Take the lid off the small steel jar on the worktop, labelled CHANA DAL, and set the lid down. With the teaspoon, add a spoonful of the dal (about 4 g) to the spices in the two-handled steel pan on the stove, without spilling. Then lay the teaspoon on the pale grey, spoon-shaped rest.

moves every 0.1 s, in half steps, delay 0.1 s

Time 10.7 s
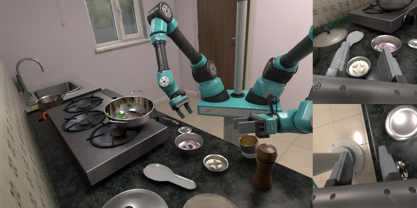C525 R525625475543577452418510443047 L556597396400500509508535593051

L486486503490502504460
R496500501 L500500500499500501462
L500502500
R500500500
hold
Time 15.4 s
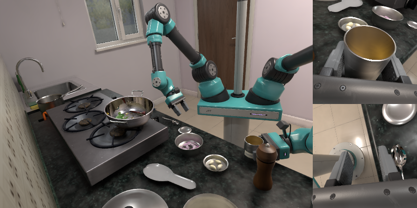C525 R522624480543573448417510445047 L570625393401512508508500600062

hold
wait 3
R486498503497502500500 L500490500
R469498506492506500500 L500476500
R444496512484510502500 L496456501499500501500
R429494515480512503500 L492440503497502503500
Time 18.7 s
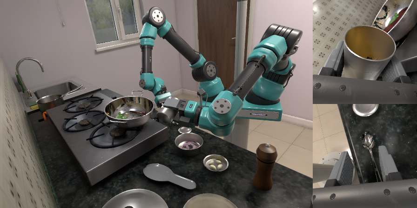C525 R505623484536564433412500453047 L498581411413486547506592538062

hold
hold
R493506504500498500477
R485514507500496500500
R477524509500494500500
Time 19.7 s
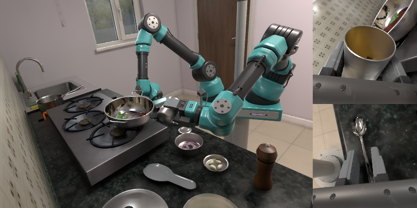C525 R500631486539564434414500449024 L498581411412486546506592538061

R500504500
hold
hold
R500500500500500500476
hold
hold
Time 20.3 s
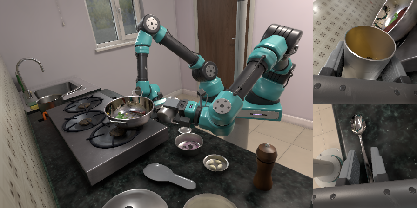C525 R500632486539564434414500449019 L498581411413486546506592538061

hold
hold
hold
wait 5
R500492500
R500482500
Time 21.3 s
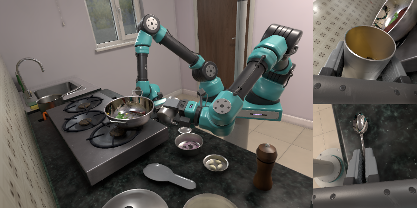C525 R500632486539564434414500449007 L498581411412486546506592538061

R503468500501504501500
R508458500504510504500
R516454498507520507500
R523452497510526507500
R527448490509530508500
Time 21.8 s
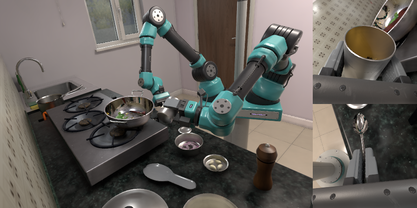C525 R502622486529568433409498458007 L498581411413486547506592538061

R531444483509530511500
R532442473509530511500
R535436461506532511500
R538430450504532510500
R536428443503532508500
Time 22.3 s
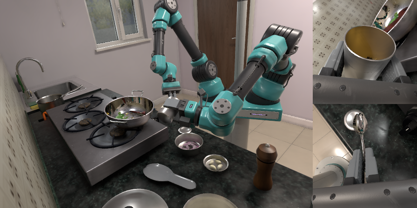C525 R509608480504575434402491484007 L498581411413486547506592538061

R533428437503532506500
R530434437503530500500
R529436433503530497500
R529436430506532494500
R525442432506532491500
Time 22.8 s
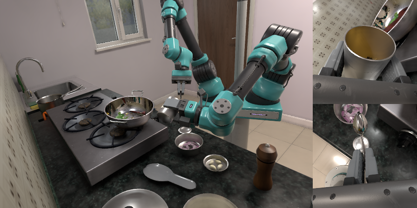C525 R519588462480578441402487516007 L498581411413486546506592538061

R520444433507532490500
R515450439507532487500
R509456445508532486500
R505460449508532486500
R502466452508532486500
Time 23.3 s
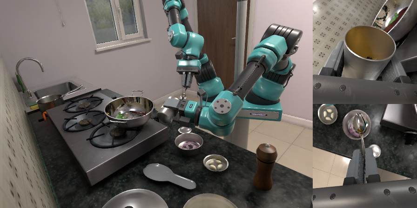C525 R523574445472585455411495545007 L498581411412486546506592538061

R497476455508526486500
R488486458506520489500
R478498459504512493500
R473508462500506497500
R477510469
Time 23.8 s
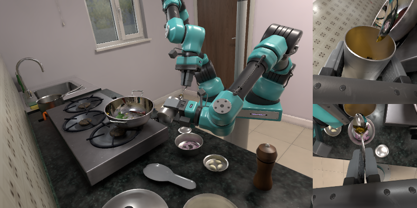C525 R520570433473590466421500561007 L498581411412486546506592538061

R486508480500500500500
R490504490
hold
R500500500
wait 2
R497508497
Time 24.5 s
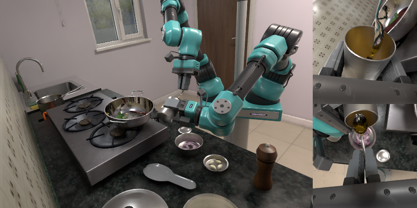C525 R517572429473590466421500562007 L498581411413486546506592538061

R491516494
R484522487
R480524480501500499500
R478520476
R481514476
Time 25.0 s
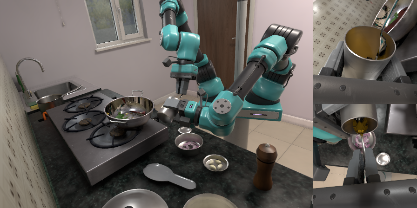C525 R514576427474590466421500562007 L498581411412486546506592538061

R484508479
R486510480
R486508483
R489506486
R494506492497500503500
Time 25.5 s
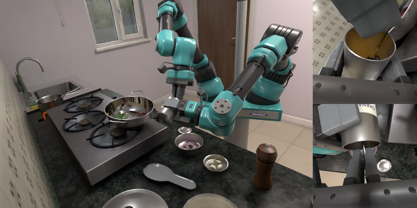C525 R510579421474591466421500562007 L498581411412486546506592538062

R499504496493500507500
R501504501486500511500 L500498500
R503504506483500514500
R504502504483500514500
R504504504483500514500
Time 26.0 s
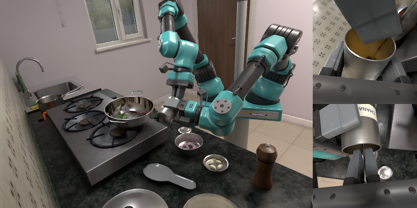C525 R509580420467585458421500562007 L498581411413486547506592538062

R503504506480502514500
R504504504479502516500
R506504506482500516500
R507506507483500514500
R507504513486502511500
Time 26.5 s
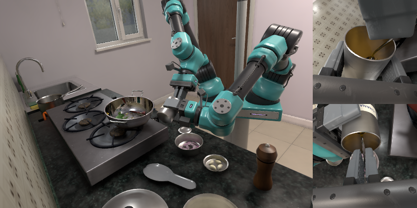C525 R510581421456570444421500562007 L498581411413486546506592538062

R513502515489502509500
R514498520493500507500
R517500522494500506500
R520500525
R522498527497500503500
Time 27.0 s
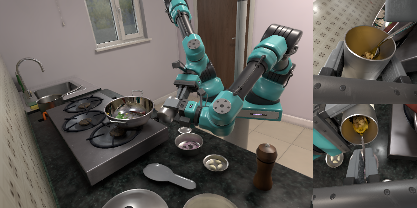C525 R513581426450560437421500562007 L498581411413486547506592538062

R519496527
R520496525499500501500
R519496521
R511496514499500501500
R504498507
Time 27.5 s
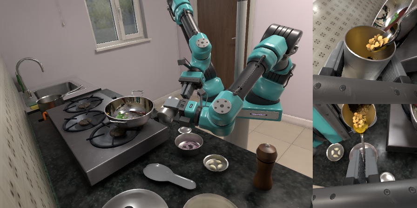C525 R519580433449558436421500562007 L498581411413486546506592538061

hold
hold
R500500500
hold
hold
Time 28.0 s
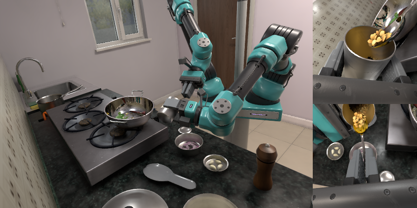C525 R519580433449557436421500562007 L498581411413486546506592538061

R504498504
R509496511496500501500
R512490520494502503500
R510482527496504504500
R506466534494506506500
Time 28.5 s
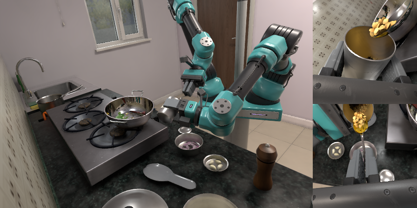C525 R521578437448555435422500562007 L498581411413486547506592538061

R499454538494510506500
R482450536496516504500
R468454530497522503500
R454468522499526501500 L508502497504498499500
R445486516500528500500 L523506494510496496500
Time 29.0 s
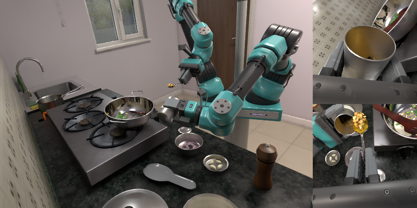C525 R517567446437550441432500573007 L498581411412486546506592539061

R439504511500530500500 L539512488518494490500
R436514508500530500500 L554516485527492487500
R435518504500530500500 L562516485531490485500
R435516504501530499500 L565518485531490483500
R435518501501530496500 L566518484531492483500
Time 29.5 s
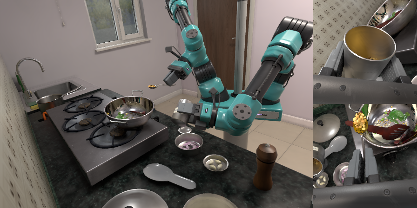C525 R500569448423550460454500589007 L511584407408487536512580558062

R434516499501530496500 L568520482532492484500
R432514498503530494500 L565520482532490484500
R433514497501530493500 L566520484532490484500
R442512497501524493500 L566524484531490485500
R453510496501520496500 L572530481532490484500
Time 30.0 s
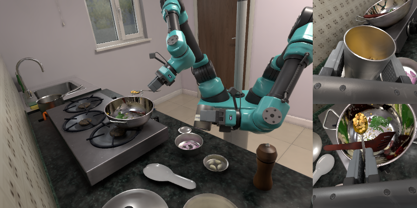C525 R482573448418555484481500598007 L530590403403493524516556581062

R467504499500514497500 L576536482532490484500
R480504497501508499500 L580544481531490483500
R490502499 L580546481531490483500
L580546481532490484500
L582548482532490484500
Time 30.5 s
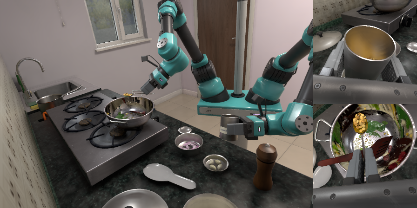C525 R475574447418557492490499600007 L551601397401502514514527595062

L580550481531492485500
L568550482527492487500
L554554488520494488500
L528556494513496493500
L511554497
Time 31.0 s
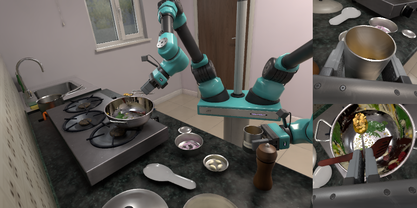C525 R475574447418557492490500599007 L569615393401512508508501600062

L503544500
L500530500
L500518500
L500508500
L500502500
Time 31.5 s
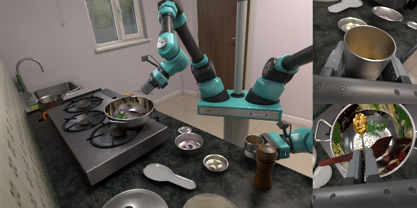C525 R475574447418557492490500599007 L570624393401512508508500600062

hold
hold
hold
R501502501506500497500 L500502500
R500504503511500494500 L500502500500500500521
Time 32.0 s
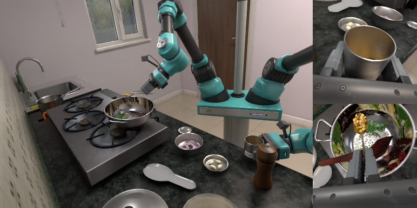C525 R475574447419557492490499599007 L570625393401512508508500600061

R499510501520500488500
R500514500528498485500 L500502500
R500516500531498485500
R499516501531498485500
R499516501531498485500 L507500498
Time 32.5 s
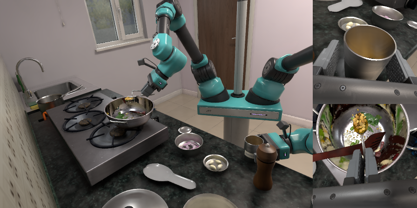C525 R475577448426567506488477597007 L570625393401512508508500600082

R499514499532498484500 L518498498
R497510500532496484500 L534494497
R496506501529492484500 L547488498
R496504501529490484500 L554476496
R496502501531490485500 L557462496
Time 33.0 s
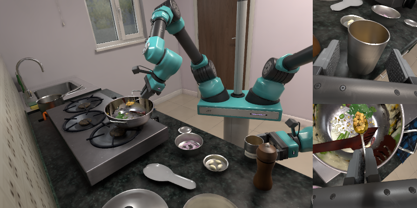C525 R475580448436573524478453585007 L578623392401512508508500600082

R496502499531490485500 L552450495
R496502499529490484500 L548446497
R496504499529490484500 L533458498
R494502500529490484500 L520470500
R494500500528488485500 L508486500
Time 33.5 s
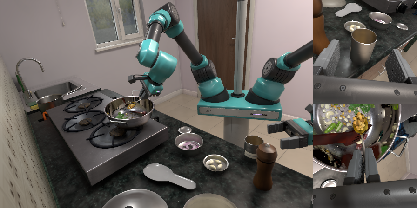C525 R474581448444573540462435566007 L590611391401512508508500600082

R494498500528484485500
R493496502528482485500
R493496502527482484500
R493496502527482484500
R494496500527482484500
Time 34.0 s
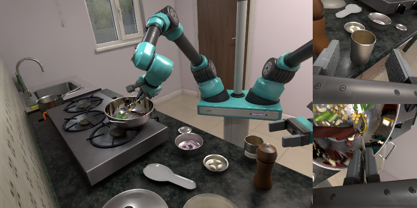C525 R472580448449569551444428540007 L591610391401512508508500600082

R494496500525482486500
R494496500524482484500
R494496500520486488500
R496498499513492493500
hold
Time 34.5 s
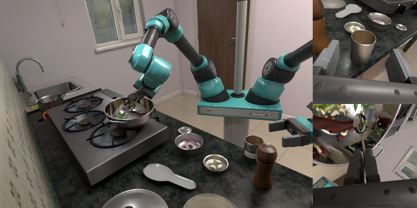C525 R470579448449564558430430516007 L591610391401512508508500600082

R500500500501498499500
R500500500
hold
hold
R500494500497504503500
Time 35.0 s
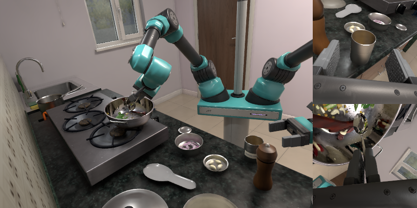C525 R470579448449564558429431514007 L591610391401512508508500600082

R503486500492506506500
R506476500485510510500
R506466500479516513500
R506460500476520516500
R508460497475520517500
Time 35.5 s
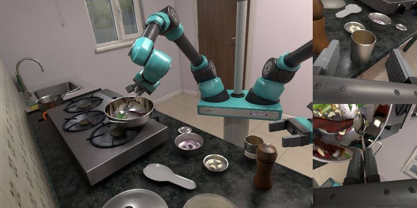C525 R471573448449567555438428530007 L591610391401512508508500600082

R513462484475516517500
R518466464473514516500
R527474437473512516500
R533482418473510519500
R537492408473510519500
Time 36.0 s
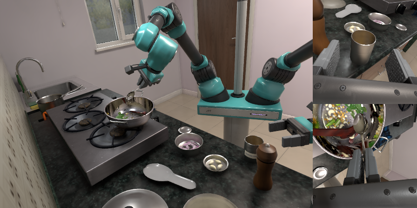C525 R477564438445571545455430556007 L591610391401512508508500600082

R537498405472512517500
R536510406473514516500
R531522410475516517500
R529534416475516517500
R526544419475518514500
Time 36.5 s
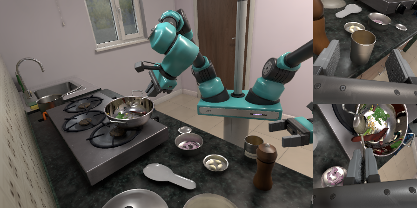C525 R486566412438570535476441577007 L591610391401512508508500600082

R522552426475520514500
R519562435476522513500
R516568443479524513500
R513576446479524513500
R511580455478524514500
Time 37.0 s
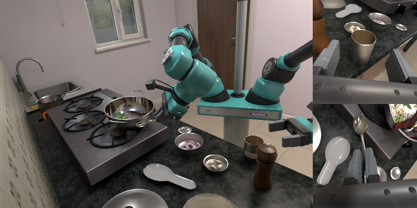C525 R491581395435569532498456590007 L591610391401512508508500600082

R507584459478526514500
R502582466479526513500
R500578472479526513500
R500574477479524513500
R498570482479524513500
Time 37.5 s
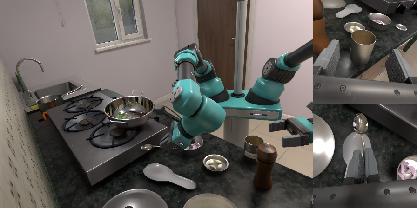C525 R492605384434567534527479594007 L591610391401512508508500600082

R496558484480524512500
R496550485480522512500
R497534489485516510500
R497522494490510507500
R499510499
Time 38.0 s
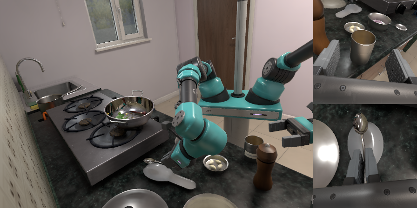C525 R492618380433566535545498589007 L591610391401512508508500600082

hold
hold
hold
hold
hold
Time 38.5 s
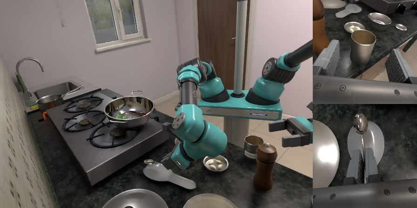C525 R492619380433565535546500589007 L591610391401512508508500600082

hold
hold
hold
hold
R501506499
